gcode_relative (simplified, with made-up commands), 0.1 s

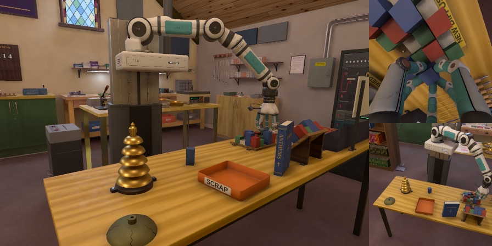R 302 627 793, 0 -1 -100, -22 98 -1, 31, tips 0 -27 146, 23 -6 146, 8 20 144, -8 20 143, -23 -7 145. Camera 1189 -280 1055, -89 42 -19, 42 91 2

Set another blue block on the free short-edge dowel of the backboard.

G91 G1 X0.1 Y-0.1 Z5.1 A0.0 B0.0 C0.0 S35.0
